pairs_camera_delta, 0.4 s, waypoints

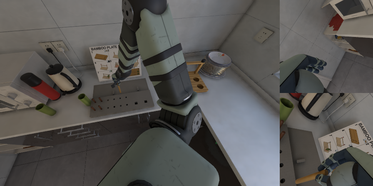R -154 -65 650, 0 56 83, -69 -60 40, 4, tips 13 31 104, 20 48 105, 5 48 105, -9 36 47. L -571 333 194, -1 55 84, 99 10 -6, 81, tips 13 10 103, 18 -89 104, 3 -89 105, -11 -90 102. Base. Head -48 56. Camera 1501, 0 -55 -83

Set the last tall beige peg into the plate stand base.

R: position x=+89 y=-47 z=+23 rotation rx=+0.4 ry=+6.1 rz=+9.2 grip=-4 thumb thumb_x=+0 thumb_y=+5 thumb_z=-2 index index_x=-1 index_y=-3 index_z=-1 middle middle_x=+0 middle_y=-4 middle_z=-2 ring ring_x=+0 ring_y=-1 ring_z=+0 | L: position x=+0 y=+0 z=+0 rotation rx=+0.0 ry=-0.1 rz=+0.0 | base forward=+0 left=+0 turn_left=+0.0 | head pan=+0.1 tilt=+0.0
